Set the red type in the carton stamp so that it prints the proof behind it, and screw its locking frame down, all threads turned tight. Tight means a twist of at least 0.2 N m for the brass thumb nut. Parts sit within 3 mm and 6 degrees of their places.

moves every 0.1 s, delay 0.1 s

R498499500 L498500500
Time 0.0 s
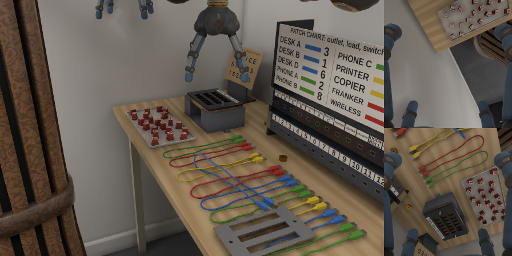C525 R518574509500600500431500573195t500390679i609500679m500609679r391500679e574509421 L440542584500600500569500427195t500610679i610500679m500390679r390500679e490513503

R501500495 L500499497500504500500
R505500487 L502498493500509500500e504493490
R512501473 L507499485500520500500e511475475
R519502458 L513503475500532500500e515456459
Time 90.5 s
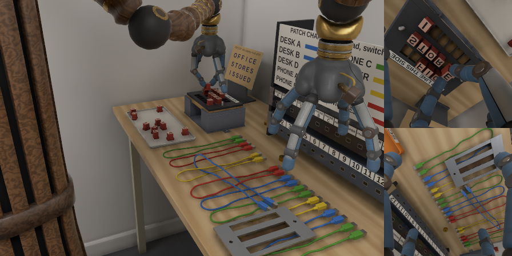C525 R565587411500600500431500573195t500390679i609500679m500609679r391500679e539470321 L515606575499600500408499460015t500517679i636500666m500483679r363500665e472539481

L498505499
hold
hold
hold
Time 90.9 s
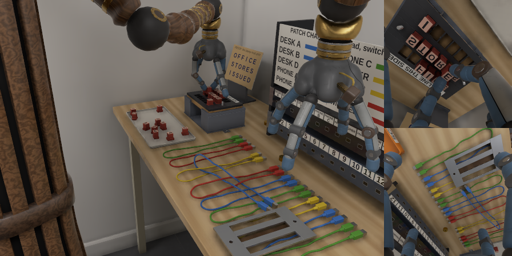C525 R565587411500600500431500573195t500390679i609500679m500609679r391500679e539470321 L516608575500600500408500460015t500517679i636500666m500483679r363500665e471540481

L497501500500500496500
L496503500501500494500
L496505500501500496500
L498506499
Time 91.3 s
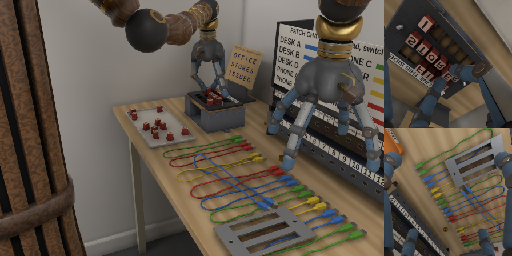C525 R565587411500600500431500573195t500390679i609500679m500609679r391500679e539470321 L515610575505600501409505460015t500517679i636500666m500483679r363500665e469542479

L499505500
L499503500
L499501500
hold
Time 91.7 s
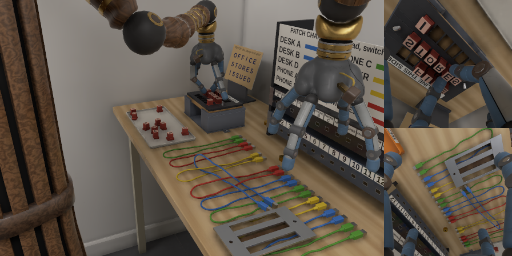C525 R565587411500600500431500573195t500390679i609500679m500609679r391500679e539470321 L515612575505600501409505460015t500517679i636500666m500483679r363500665e468543479

hold
L499496500
L499493500
L499493500
L498494500
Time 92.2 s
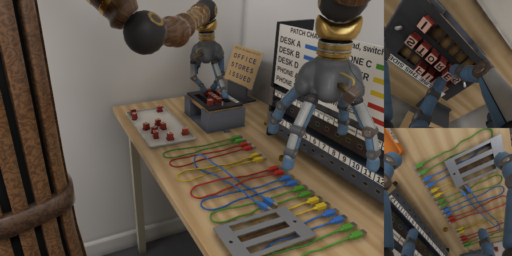C525 R565587411500600500431500573195t500390679i609500679m500609679r391500679e539470321 L515610575505600501409505460015t500517679i636500666m500483679r363500665e469542479

hold
hold
hold
L499500500
L499502501
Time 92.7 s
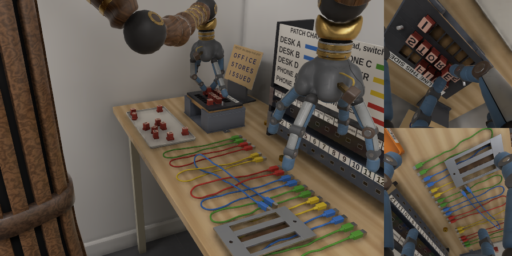C525 R565587411500600500431500573195t500390679i609500679m500609679r391500679e539470321 L515609575505600501409505460015t500517679i636500666m500483679r363500665e469542479

L499504501
L498506500
L498505500
L499503500
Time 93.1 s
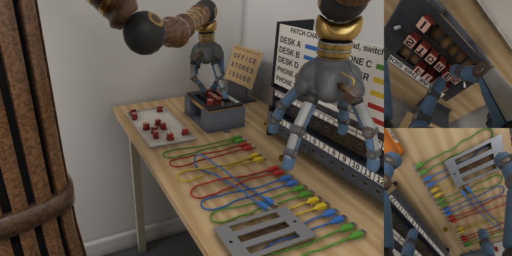C525 R565587411500600500431500573195t500390679i609500679m500609679r391500679e539470321 L515611575505600501409505460015t500517679i636500666m500483679r363500665e469543480

L499501500
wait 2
Lt500499499i503500497
Lt500499500i501500499m500501500
L498500500t500501500i501500500m500499500
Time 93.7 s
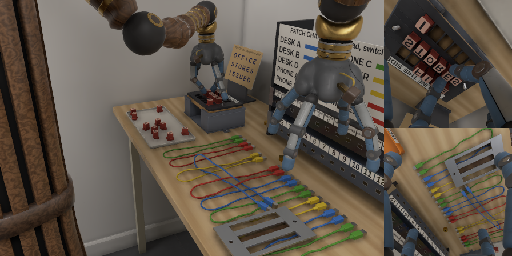C525 R565587411500600500431500573195t500390679i609500679m500609679r391500679e539470321 L515612575505600501409505460015t500517679i636500666m500483679r363500665e468543480

Lt500501500m500498500e502497498
Lt500502500m500498500
Lt500502500i501500500m500497500
Li498500502m500497500
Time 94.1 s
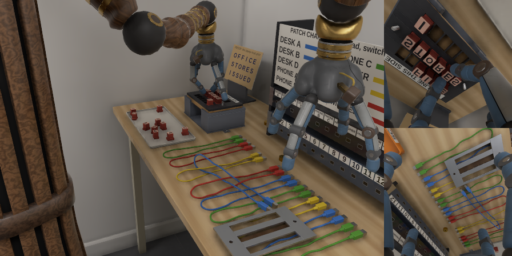C525 R565587411500600500431500573195t500390679i609500679m500609679r391500679e539470321 L515612575505600501409505460018t500519679i636500666m500482679r363500665e468543479

Li499500501m500497500
Li501500500m500497501
L498499499m500496501
L498497499
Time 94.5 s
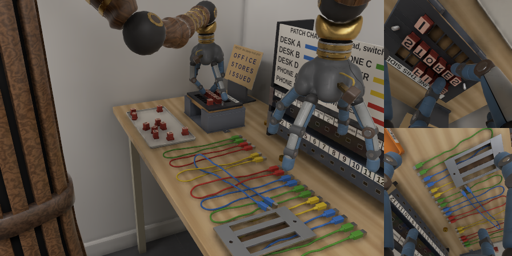C525 R565587411500600500431500573195t500390679i609500679m500609679r391500679e539470321 L515612575505600501409505460020t500521679i636500666m500481678r363500665e468543479

L499490500500500503500
L496483498499500505500
L482483487499499503500i505500496m500501500r496500497e499498487
L465487475500498501500i507500494r494500495e486507470
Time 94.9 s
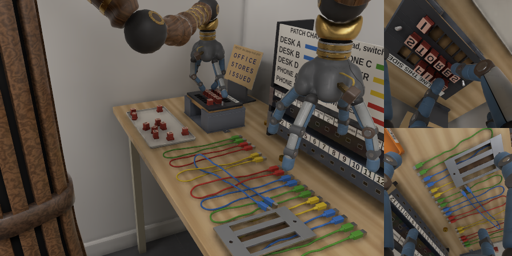C525 R565587411500600500431500573195t500390679i609500679m500609679r391500679e539470321 L514607574501600500409501460024t500521679i636500666m500477679r363500665e469542477

L454496466500497500500m500502500r493500495e474514463
L451506463499496500500i505500496r495500496e468516462
L451514464499496501500i505500496e466515463
L452519466499497501500r499500499e465512464
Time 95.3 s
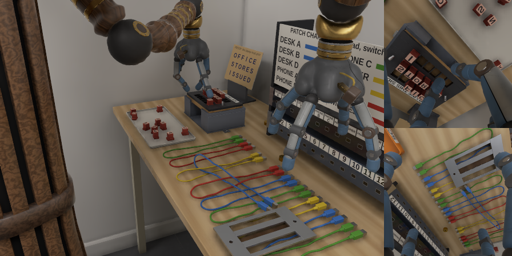C525 R565587411500600500431500573195t500390679i609500679m500609679r391500679e539470321 L498606561502600501410502456022t500521679i640500663m500479679r355500659e459547464

L455524468499497501500i504500496e467507465
L459528471499496501500e483492463
L468530477499496501500e494488471
L480529485e494495484
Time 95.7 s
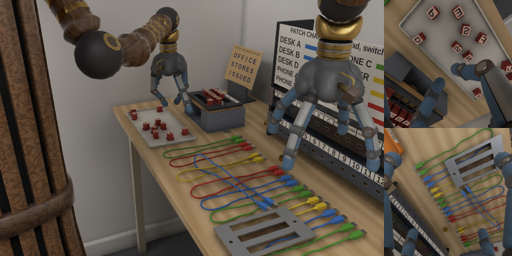C525 R565587411500600500431500573195t500390679i609500679m500609679r391500679e539471321 L477618546502600501413502451022t500521679i645500658m500479679r355500658e446548445

L490523493500499502500e494501495
L496515498500499501500
L498507500
hold
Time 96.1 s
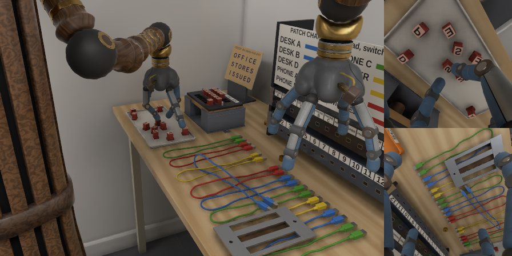C525 R565587411500600500431500573195t500390679i609500679m500609679r391500679e539471321 L473627543501600501414501449022t500521679i646500657m500479679r355500658e444548443

hold
hold
hold
L499506500499500500500
L499512501
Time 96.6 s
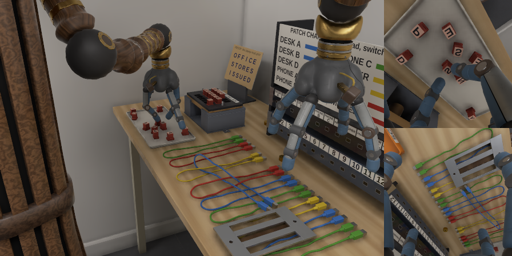C525 R565587411500600500431500573195t500390679i609500679m500609679r391500679e539471321 L473627543501600500414501449022t500521679i646500657m500479679r354500658e444548443

L499511501
L499507500t500497500m500504500
L498504499t500495500m500506500
L498502500t500495500m500506499
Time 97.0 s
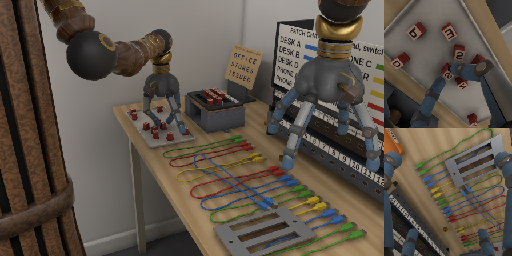C525 R565587411500600500431500573195t500390679i609500679m500609679r391500679e539471321 L474632543500600500414500449018t500519679i646500657m500481680r354500658e444549445

Lt500495500m500506499
Lt500498499i499500501m500504498
Lt500498498i496500504r504500503
Li494500505m500504497r506500505
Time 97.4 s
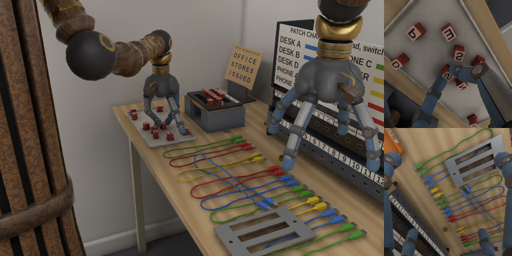C525 R565587411500600500431500573195t500390679i609500679m500609679r391500679e539471321 L473632543500600500414500449013t500516679i645500658m500484680r356500659e443549445

Li494500505r506500505
L499498500r504500504
L499492500i497500502m500503499r503500502
L499484500500501500500
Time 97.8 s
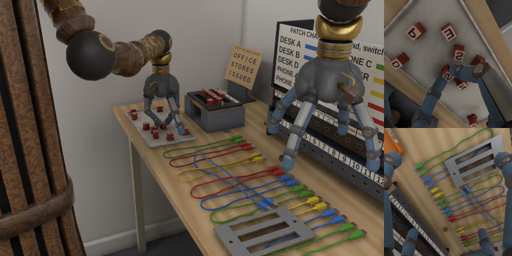C525 R565587411500600500431500573195t500390679i609500679m500609679r391500679e539471321 L473631543500600500414500449013t500516679i639500663m500484679r361500663e443549445

L503473502500506500500
L509464504500514500500
L519463509500527500500
L528467515500540500500
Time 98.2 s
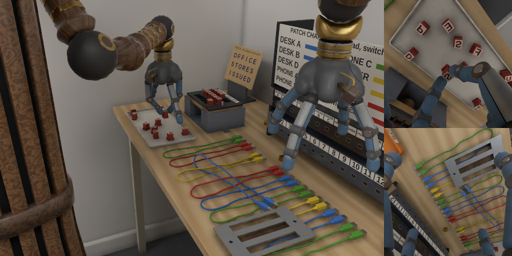C525 R565587411500600500431500573195t500390679i609500679m500609679r391500679e539471321 L477619545500600500407500463013t500516679i637500665m500484679r363500664e444549445

L533472518500546500500e498521539
L536476519500548500500e503517542
L539480519499549499500e508512543
L539483519499549499500e512507542
